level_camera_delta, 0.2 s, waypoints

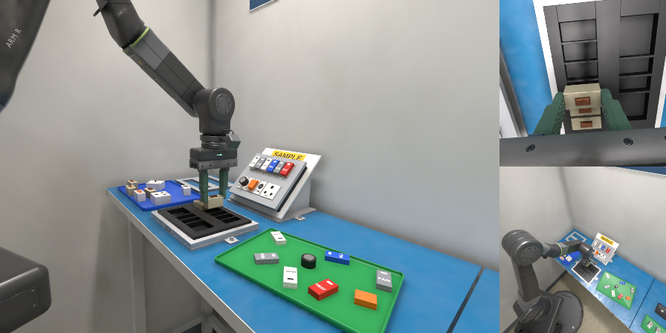R -84 187 623, 0 100 0, -76 0 -65, 43. Camera 248, 1 17 98, 100 -4 0

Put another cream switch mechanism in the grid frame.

R500511499500500500490
